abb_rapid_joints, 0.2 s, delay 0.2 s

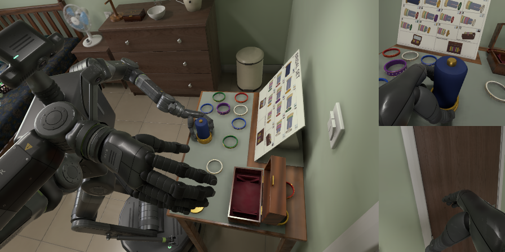R joints 16 123 26 131 64 -79 128, 396 -362 593, 83 1 -56, 30 -85 43, 96, tips 15 -12 123, 21 106 124, 4 106 125, -13 107 122, -28 104 102. L joints 15 55 -54 119 -1 -35 107, 399 132 35, 20 -65 -74, -97 -22 -8, 65, tips 15 -5 124, 23 -84 125, 6 -87 125, -10 -41 64, -21 -39 58. Torso joints 337. Camera 430 -557 915, -8 64 -76, 98 -9 -18
T_ROB_R: MoveAbsJ [15.6,123.0,26.2,130.6,63.7,-79.3,127.9], vmax, fine, tool0;
T_ROB_R: g_MoveTo 96.0;
T_ROB_R: Set_thumb [14.9,-12.0,123.1];
T_ROB_R: Set_index [21.1,105.6,124.2];
T_ROB_R: Set_middle [3.9,106.3,125.3];
T_ROB_R: Set_ring [-12.6,106.7,121.6];
T_ROB_R: Set_little [-28.2,104.3,102.2];
T_ROB_L: MoveAbsJ [15.4,54.9,-54.2,119.4,-0.5,-34.8,106.6], vmax, fine, tool0;
T_ROB_L: g_MoveTo 65.0;
T_ROB_L: Set_thumb [15.0,-5.3,124.1];
T_ROB_L: Set_index [23.2,-83.9,125.1];
T_ROB_L: Set_middle [6.4,-86.8,125.3];
T_ROB_L: Set_ring [-9.5,-40.8,64.2];
T_ROB_L: Set_little [-21.4,-39.2,58.2];
Set_torso [336.5];

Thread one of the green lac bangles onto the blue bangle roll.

T_ROB_L: MoveAbsJ [20.4,69.4,-53.8,125.4,12.4,-27.4,103.9], vmax, fine, tool0;
T_ROB_L: g_MoveTo 83.1;
T_ROB_L: Set_thumb [14.9,3.5,124.2];
T_ROB_L: Set_index [23.2,-96.6,125.1];
T_ROB_L: Set_middle [6.4,-96.4,125.3];
T_ROB_L: Set_ring [-9.5,-40.8,65.2];
T_ROB_L: Set_little [-21.2,-39.2,58.3];
